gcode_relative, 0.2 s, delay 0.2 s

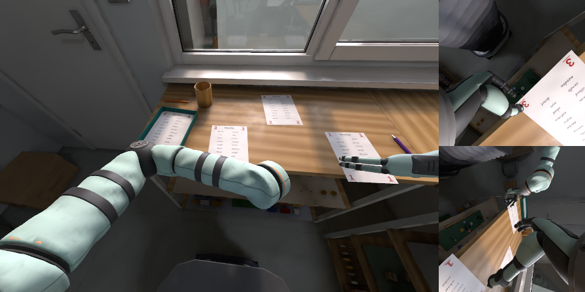R 446 -324 127, 57 0 -82, 0 100 0, 81, tips 12 -19 98, 18 98 99, 4 98 100. L 456 -43 6, 87 2 -50, 50 1 87, 11, tips 12 -23 104, 13 -56 105, 5 -37 63. Base. Head 6 36. Camera 235 7 451, 59 9 -80, 10 -99 -3

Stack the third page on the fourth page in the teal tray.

T2 G91 G1 X13.1 Y0.4 Z0.9 A0.0 B0.0 C0.0 S4.9
T2 M100 (thumb) 0.5 -3.4 0.0
T2 M100 (index) 0.1 3.2 0.0
